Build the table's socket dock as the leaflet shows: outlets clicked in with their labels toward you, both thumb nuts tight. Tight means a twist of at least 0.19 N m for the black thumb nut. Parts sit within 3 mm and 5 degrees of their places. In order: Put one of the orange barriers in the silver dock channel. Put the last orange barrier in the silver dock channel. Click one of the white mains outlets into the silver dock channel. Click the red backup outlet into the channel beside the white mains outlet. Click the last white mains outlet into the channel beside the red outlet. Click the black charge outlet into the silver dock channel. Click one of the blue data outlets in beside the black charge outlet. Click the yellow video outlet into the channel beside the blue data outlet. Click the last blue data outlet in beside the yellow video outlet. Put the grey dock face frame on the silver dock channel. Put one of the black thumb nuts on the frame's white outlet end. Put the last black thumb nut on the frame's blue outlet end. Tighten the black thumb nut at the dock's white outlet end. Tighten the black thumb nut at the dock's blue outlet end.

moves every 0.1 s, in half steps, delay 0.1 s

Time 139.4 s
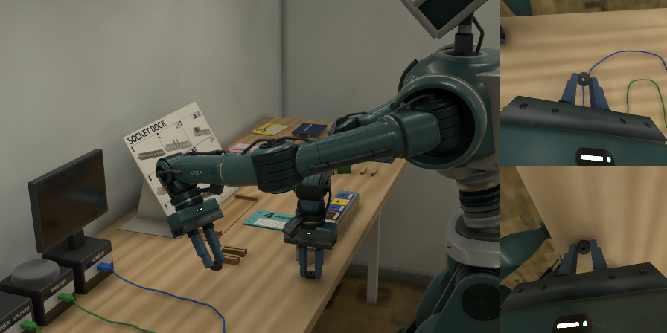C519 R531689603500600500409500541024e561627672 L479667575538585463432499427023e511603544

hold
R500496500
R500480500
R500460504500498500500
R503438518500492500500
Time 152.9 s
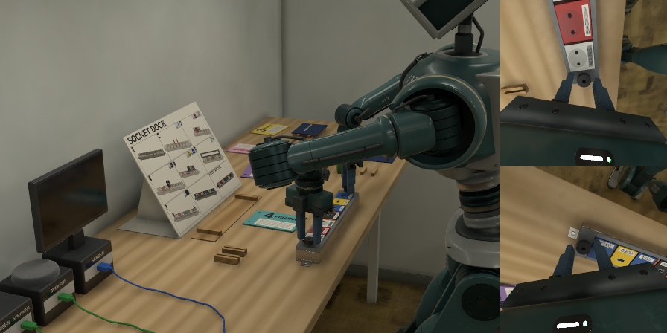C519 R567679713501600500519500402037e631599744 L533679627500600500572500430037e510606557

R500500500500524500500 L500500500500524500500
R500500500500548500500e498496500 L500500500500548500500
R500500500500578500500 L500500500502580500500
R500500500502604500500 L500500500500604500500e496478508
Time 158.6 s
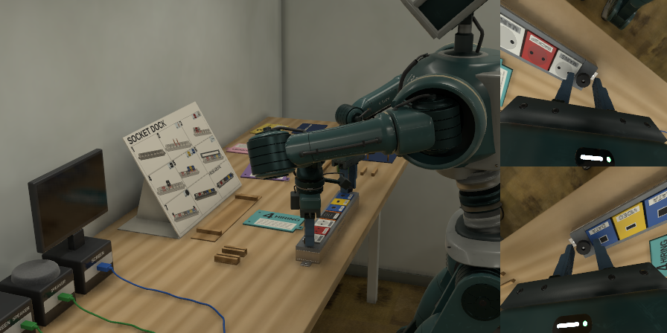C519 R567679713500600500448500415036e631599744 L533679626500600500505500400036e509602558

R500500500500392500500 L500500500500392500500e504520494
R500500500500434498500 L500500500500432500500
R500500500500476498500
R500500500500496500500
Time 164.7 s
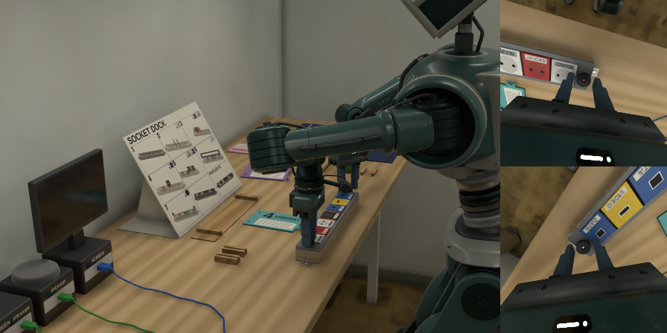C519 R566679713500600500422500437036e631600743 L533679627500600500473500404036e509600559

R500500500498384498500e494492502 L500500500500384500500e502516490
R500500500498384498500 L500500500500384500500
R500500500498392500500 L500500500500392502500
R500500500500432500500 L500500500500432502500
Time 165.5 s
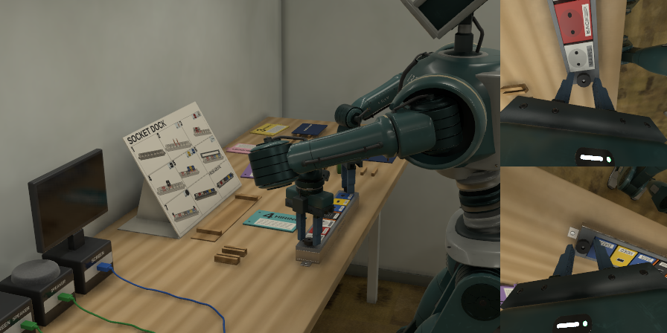C519 R566679713501600500520500402036e631599744 L533679627500600500572500431036e510606557

R500500500500524500500 L500500500500524500500
R500500500502548500500 L500500500500548500500e498488506
R502500500502576500500 L500500500500576500500
R500500500500596500500 L500500500500596498500e496478508
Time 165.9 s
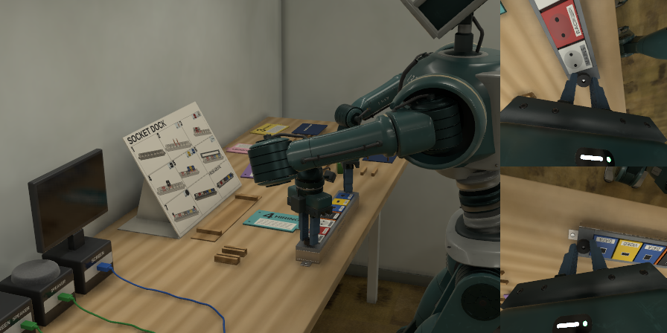C519 R566679713500600501493501400024e631599744 L533679627500600500552500414025e510605557

R500500500500606500500 L500500500500604498500
R500500498502608500500 L500500500500608500500
R500500498502608500500e498498500 L500500500500608500500e497482512
R500500498502606500500 L502500500500608500500
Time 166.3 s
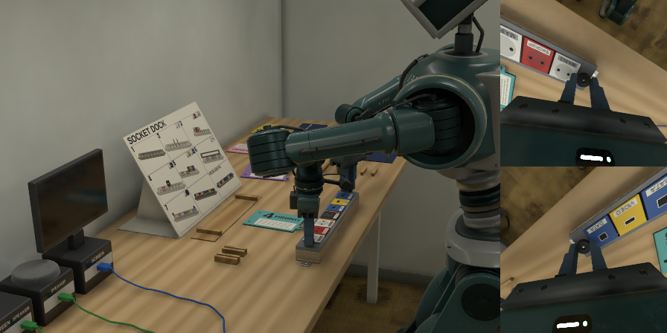C519 R567679713500600500423500436024e631600743 L533679627500600500474500403025e509601558

R500500498500606500500 L502500500500608500500e497478512
R500500498500602500500 L500500500500602500500
R500500498500578500500 L500500500500576500500
R500500498500550500500 L500500500500550500500
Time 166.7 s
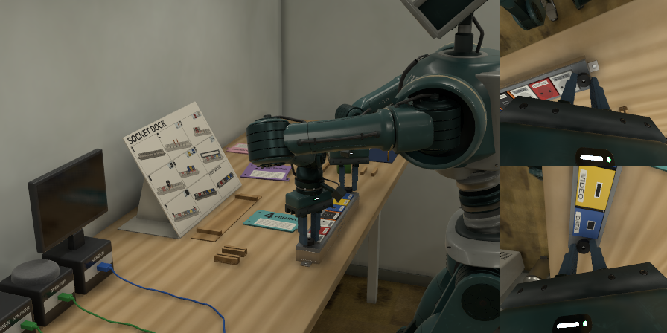C519 R567679713500600500400500507024e631600743 L533679627500600500414500449025e508596560

R500500498500538500500 L500500500500538500500
R500500498500536500500 L500500500500536500500
R500500498500534500500 L500500500500536500500
R498500498502534500500 L500500500500536500500e500488508
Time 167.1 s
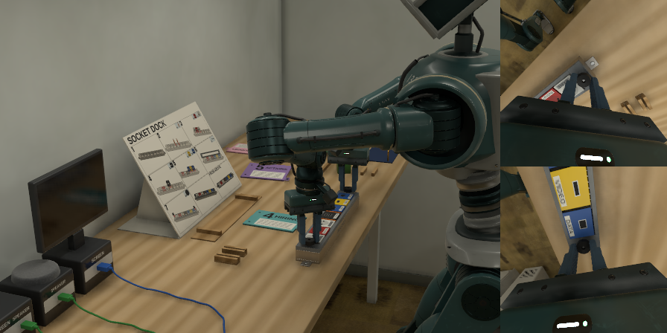C519 R567679713500600500407500537024e632601743 L533679627500600500403500477025e508595561

R498500498502536500500 L500500500500534500500
R498500498500536500500 L500500500500534500500
R498500498500534502500 L500500500500536500500
R498500498500534502500 L500500500500536500500
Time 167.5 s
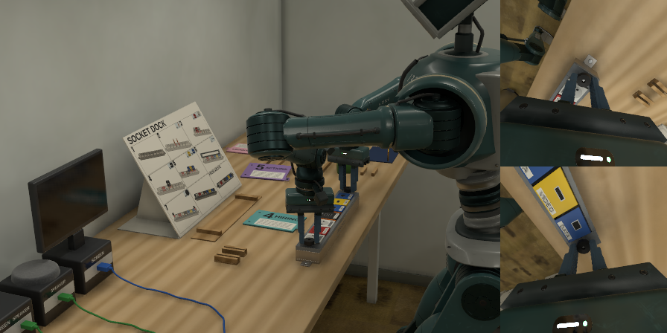C519 R567679713501600500421500561024e632601743 L533679627500600500400500504025e508594562

R498500498500536500500 L500500500500534500500
R498500498500536500500 L500500500500534500500
R498500498500534502500 L500500500500536500500
R498500498500534502500 L500500500500536500500
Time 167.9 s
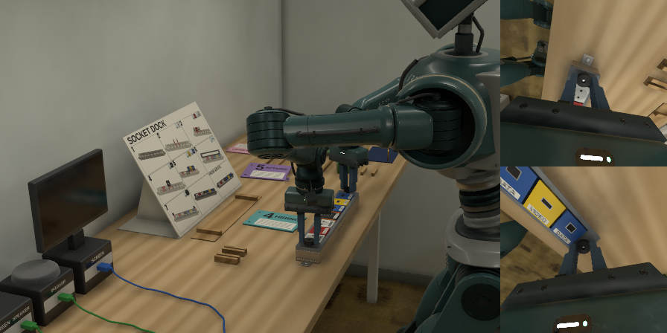C519 R567679713501600500440500580024e632602743 L533679627500600500405500531025e508593562

R498500498502534500500 L500500500500534500500
R498500500502534500500 L500500500500534500500e500490506
R498500500500536500500e498494502 L500500500500536500500
R498500500500540502500 L500500500500542500500
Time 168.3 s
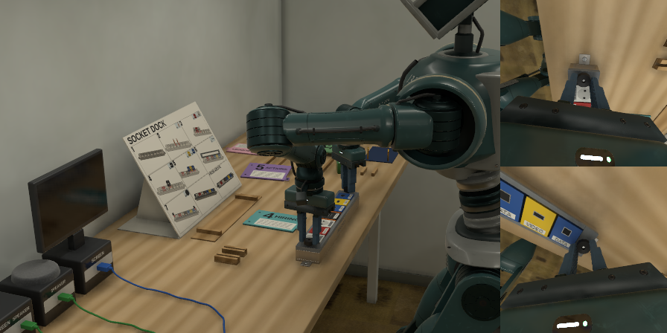C519 R567679713501600500463500593023e632602743 L533679627500600500417500555025e508591563

R498500500502566502500 L500500500500566500500
R498500500502588500500 L500500500500586500500
R498500500502574500500 L500500500500574500500e500484506
R498500500502550500500 L500500502500550500500
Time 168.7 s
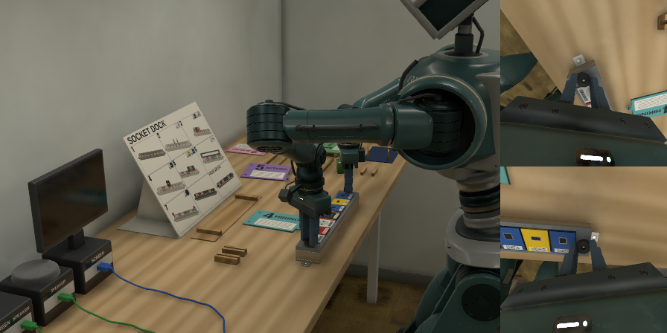C519 R567679713501600500515500599023e632602743 L533679626500600500455500589025e508590564

R498500500502538500500 L500500502500538500500
R498500500502536500500 L500500502500536500500
R498500500502534500500 L500500502500536500500
R498498500502534500500 L500500502500534500500
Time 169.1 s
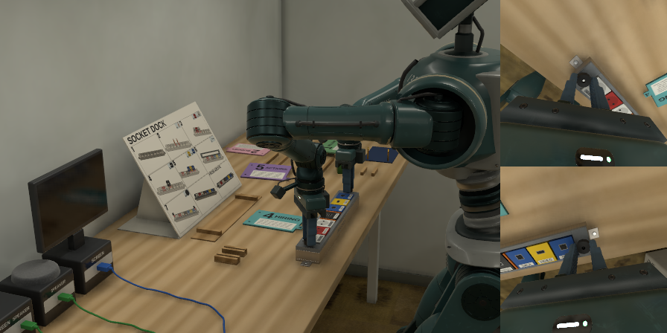C519 R567679713500600500544500590023e632602743 L533679626500600500484500599025e508588565

R498498500502536500500 L500500502500534500500
R498498500502536500500 L500500502500536500500
R498498500502534500500 L500500502500536500500
R498498500502534500500 L500500502500536500500
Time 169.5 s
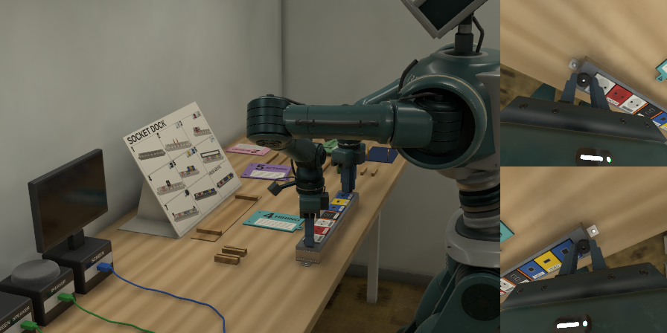C519 R567679713500600500566500575023e633602743 L533680626500600500511500599025e508587565

R498500500502536500500 L500500502500534500500
R498500500502540500500 L500500502500540500500e502492510
R498500500502566500500 L500500502500566500500
R498500500502592500500 L500500502500592500500
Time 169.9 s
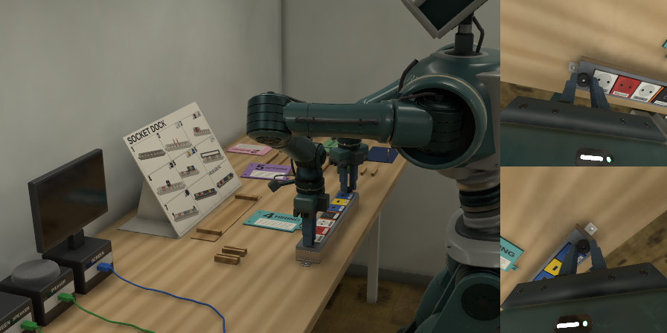C519 R567679713500600500586500550023e633603743 L533680626500600500542500591025e508586566

R498500500502604500500e498498500 L500500502500604500500e504486508
R498498502502608500500 L500500502500608500500
R500498502500608500500 L500500502500608500500
R500498502502600500500 L500500502500600500500e502490508
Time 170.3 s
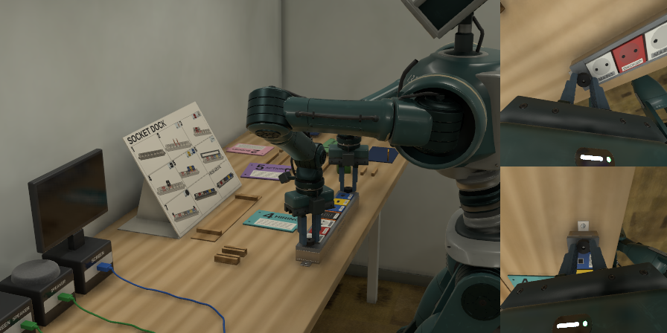C519 R567679713500600500596500474023e633603743 L533680626500600500594500534025e509584567

R500498500502562500500 L500500502500562500500
R500498500500522500500 L502500502500522500500
hold
hold
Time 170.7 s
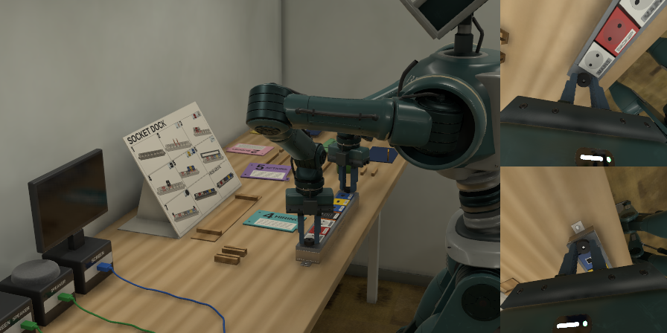C519 R567679713500600500580500439023e633604743 L533680626500600500600500496025e509582568

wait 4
L500500500500500500500
hold
hold
hold
R500496500500476500514 L500500502500474500515
R500496500500448500513 L502500502500446500511
R500498500500420500500 L502500502502418500500
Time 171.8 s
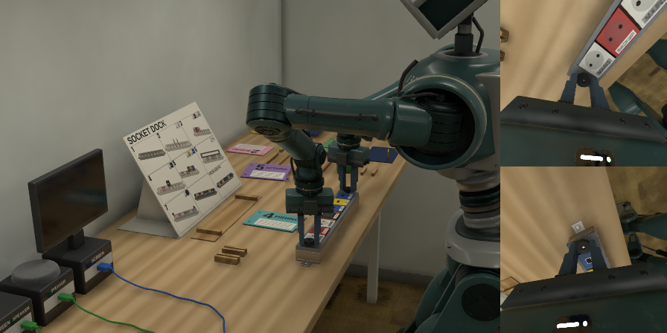C519 R567679713500600500584500446025e633604743 L533680626500600500600500503025e509583568

R500502500498396498500 L500500500500396500500e498508492
R500500500498386498500 L498500500500386500500
R500500500498384500500 L500500500500384500500
R500500500498384500500 L500500498500384500500e500512496
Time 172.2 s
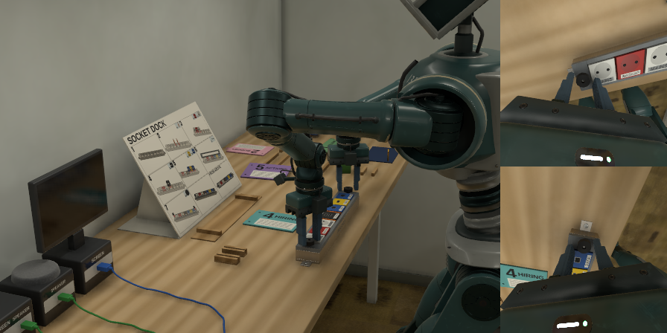C519 R566679713501600500599499515036e633604743 L533680627500600500572499570036e509585567

R500500500498384500500 L500500500500384500500
R500500500498384500500 L500500500500384500500
R500500500500384500500e496492502 L500500500498384500500
R500500500500382500500 L500500500498384500500
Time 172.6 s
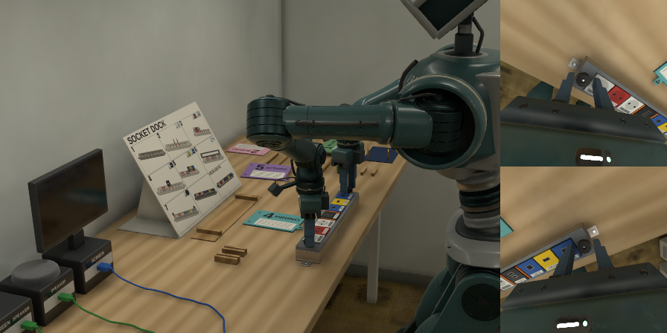C519 R566679713501600500551500586036e632603743 L533680627500600501491499600036e508588565

R500500500498382500500 L500500500500384500500e500514494
R502500500498384500500 L500500500500384500500
R500498500498384500500 L500500500500382500500
R500500500498384500500 L500500500500382500500e500514492
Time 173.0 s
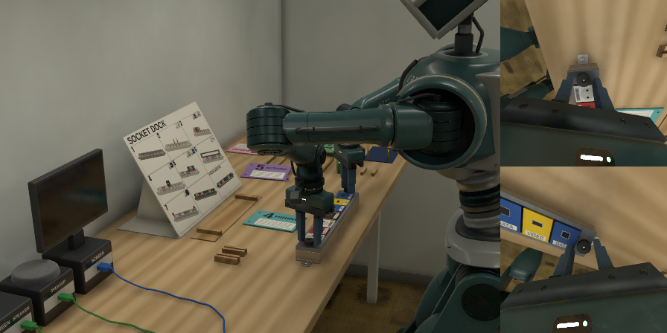C519 R567679713500600501464500593036e632602743 L533679627500600500417500556036e508592563

R500500500498384500500 L500500500500384500500
R500500500498384500500 L500500500500384500500
R500500500498384500500 L500500498500384500500e502516494
R500500500498384500500 L500500500500384500500
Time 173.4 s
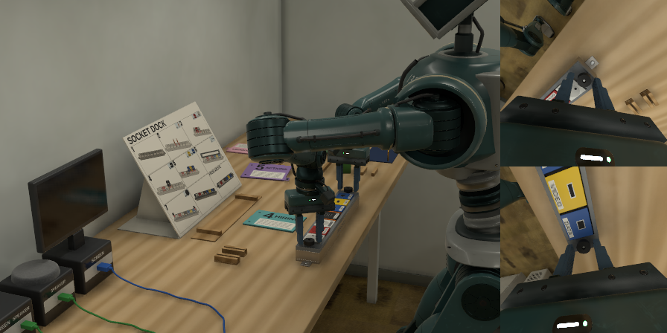C519 R567679713500600500405500531036e632601743 L533679627500600500404500471036e508596561

R500500500500384500500 L500500500500384500500
R500500500500382500500e494492502 L500500500500384500500e502520492
R500500500498382500500 L500500500500384500500
R500498500498384500500 L500500500500384500500
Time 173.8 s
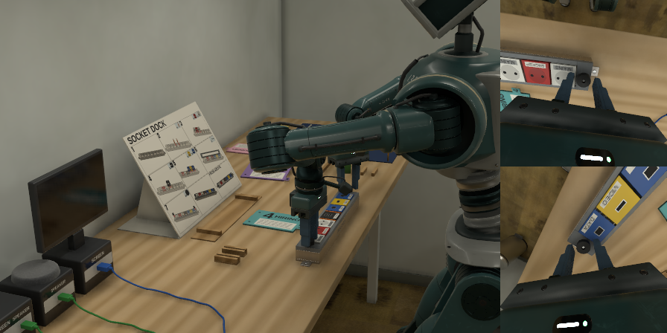C519 R567679713500600501416500445036e631600743 L533679627500600500462500407036e509600559

R500500498498384500500 L500500500500384500500e504520494
R500500500500384500500 L500500500500384500500
R500500500500392500500 L498500500500392502500
R500500500500432498500 L500500500500432500500
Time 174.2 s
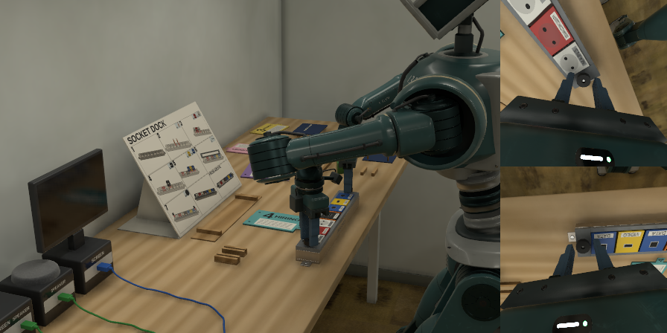C519 R566679713500600500489500401036e631599744 L533679627500600500548500412036e510605557

R500500500 L502500500500476500500
L500500500
hold
hold
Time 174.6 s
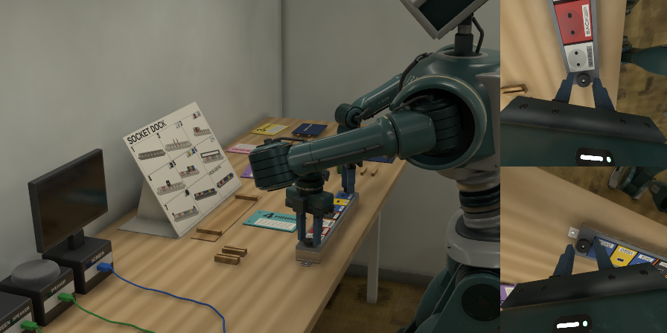C519 R567679713501600501519501402036e631599744 L534679627500600500572500431036e510607557

hold
hold
R500502500
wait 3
R500500500500522500464 L500500500500524500464e498490504
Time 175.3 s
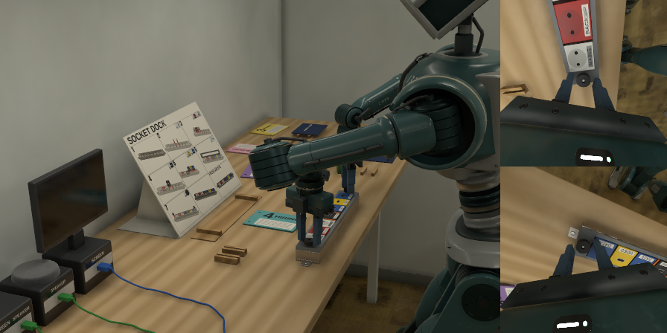C519 R567679713501600501519501402036e631599744 L533679627500600500572500431036e510607557

R500500500500550500500 L500500500500550500500
R500500500500576500500 L500500500500576500500
R500500498500596500500 L500500500500596500500e496480506
R500500498502606500500 L500500500500606500500
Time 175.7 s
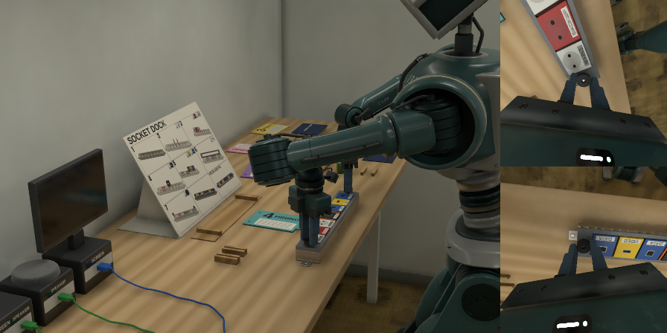C519 R566679713501600500484500401024e631600743 L533679627500600500544500410025e510605557

R500500498502608500500e500498500 L500500500500608500500e496478508
R500500498502608500500 L500500500500608500500
R500500498502602500500 L500500500500602500500
R500500498500576500500 L500500500500576500500
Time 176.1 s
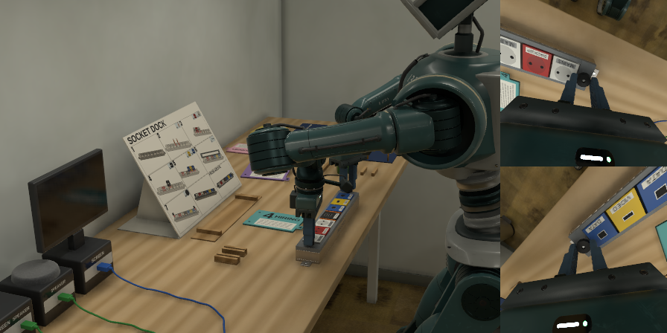C519 R567679713500600500417500444024e631600743 L533679627500600500465500406025e509600559

R500500498500550500500 L500500500500550500500e498484506
R500500498500538500500 L500500500500538500500
R500500498500536500500 L500500500500536500500
R500500498500536500500 L500500500500536500500
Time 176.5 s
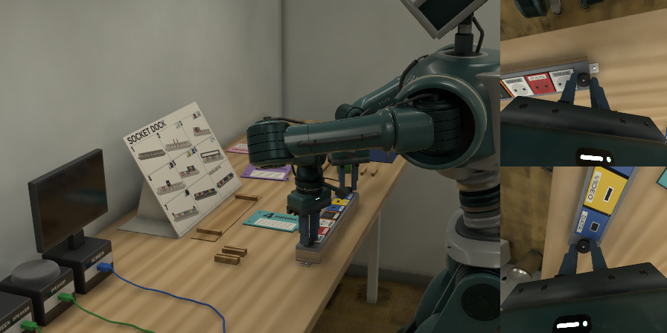C519 R567679713500600500401500486024e632601743 L533679627500600501427500432025e509597560

R500500498500536500500 L500500500500536500500
R500500498500534500500 L500500500500534500500
R500500498500534500500 L500500500500534500500
R500500498500536500500 L500500500500536500500
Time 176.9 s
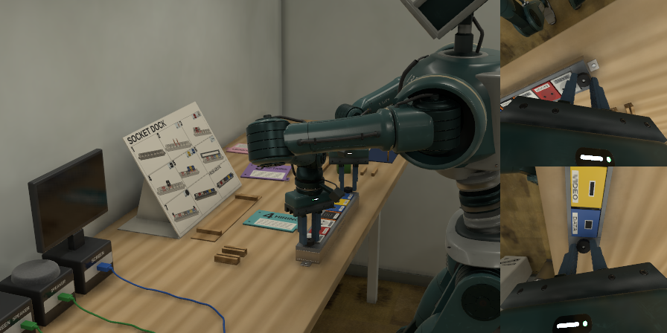C519 R567679713500600500401500513024e632601743 L533679627500600501411500454025e508596560

R498500498500536500500 L500500500500536500500
R498500498500534500500 L500500500500534500500
R498500498500534500500 L500500500500534500500
R498500498500536500500 L500500500500536500500e500488508
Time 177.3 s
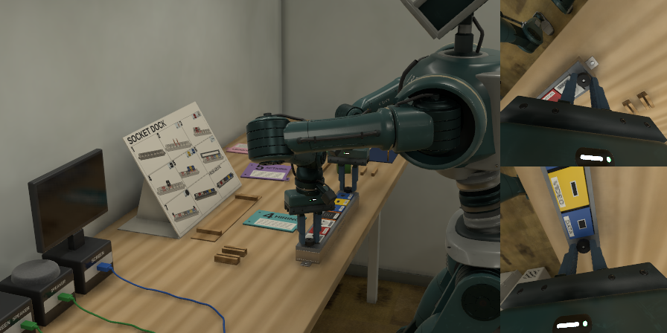C519 R567679713501600500408500540024e632602743 L533679626500600501402500480025e508595561

R498500498500536500500 L500500500500536500500
R498500498500534500500 L500500500500536500500
R500500500500490500500 L500500500500490500500
hold
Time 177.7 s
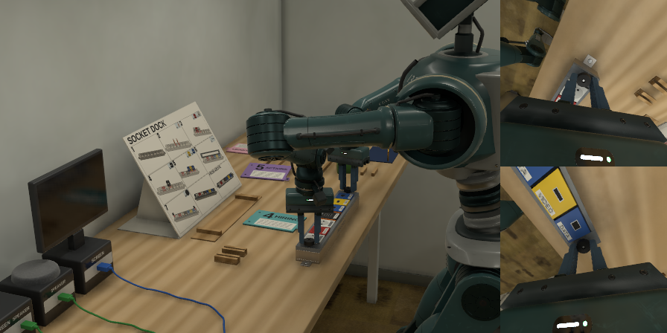C519 R567679713501600500422501563024e632602743 L533679626500600501400500508025e508593562

hold
hold
hold
R500500500500508500500 L500500500500516500500
R500500500500516500500 L500500500500532500500
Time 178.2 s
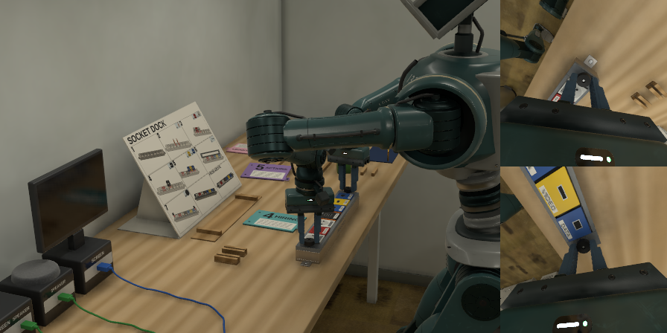C519 R567679713501600500416501554024e632602743 L533679626500600501400500496025e508594561

R500500500500518500500 L500500500500534500500
R500500500500516500500 L500500500500532500500
R500500500500516500500 L500500500500532500500e500490506
R500500500500516500500 L500500500500530500500
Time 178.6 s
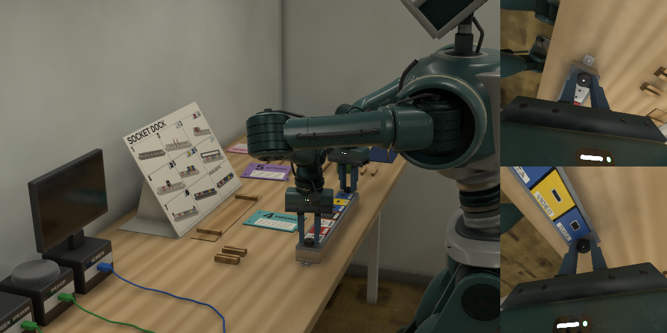C519 R567679713501600500423501564024e632602743 L533679626500600501402500520025e508594562

L500500500500518500500
hold
hold
R500500500500508500500 L500500500500516500500
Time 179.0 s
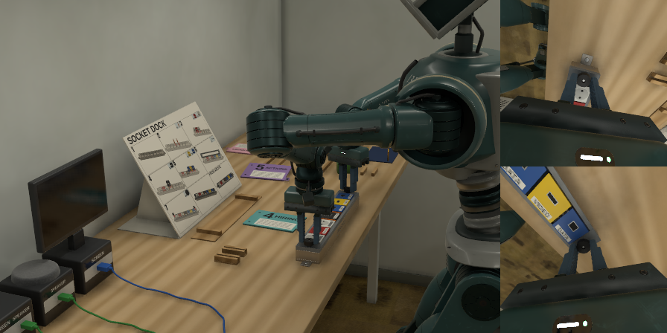C519 R567679713501600500428501569024e632602743 L533679626500600501406500534025e508592562

R500500500500516500500 L500500500500530500500
R500500500500518500500 L500500500500534500500
R500500500502516500500 L500500500500532500500
R500500500502516500500 L500500500500532500500
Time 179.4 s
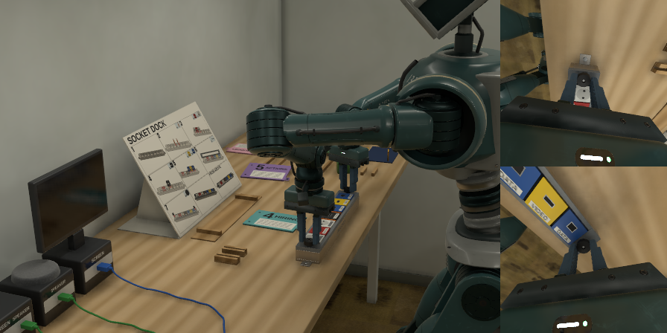C519 R567679713501600500435501576024e632602743 L533679626500600501414500551025e508592562

R500500500500514500500 L500500500500530500500
R500500500500508500500 L500500500500518500500
hold
hold
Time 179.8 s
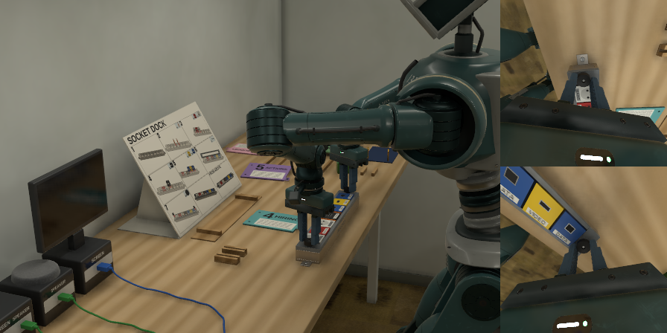C519 R567679713501600500442501582024e632603743 L533679626500600501426500567025e508591563

R500500500502524500500 L500500500500520500500e500490506
R500500500502550500500 L500500500500544500500
R500500500502576500500 L500500500500564500500
R500500500502596500500 L500500500500580500500
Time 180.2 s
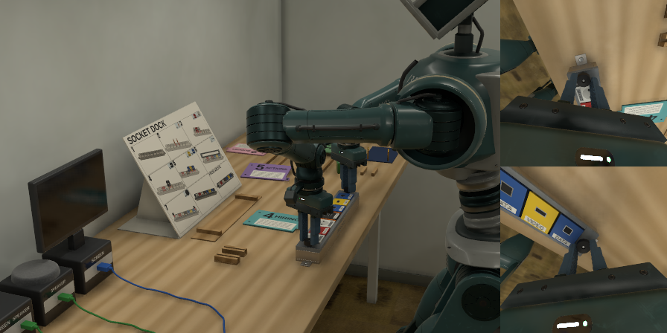C519 R567679713501600500459501591024e633603743 L533679626500600500438500578025e508590564

R500500500504604500500e496498500 L500500500500590502500
R500500502504600500500 L500500500500588502500
R500500502502576500500 L500500500500566500500e500488504
R500500500500492500500 L500500500500492500500
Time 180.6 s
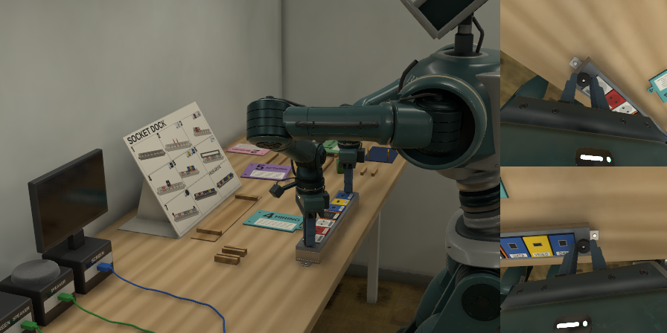C519 R567679713500600499531501595024e633603743 L533679626500600500496500600025e508588565

hold
hold
hold
hold
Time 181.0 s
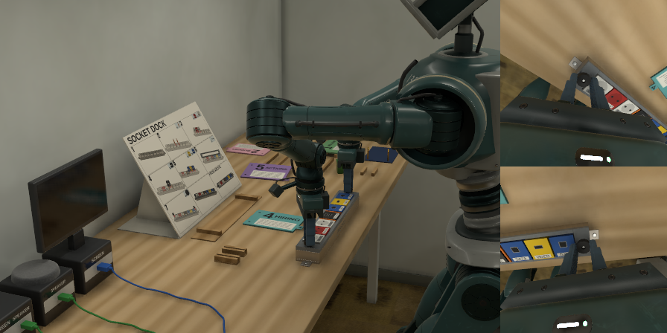C519 R567679713500600499528501596023e633603743 L533679626500600500493500600025e508588565

R500500500500506500500 L500500500500516500500
R500500500500514500500 L500500500500530500500
R500500500500518500500 L500500500500536500500
R500500500500518500500 L500500500500534500500
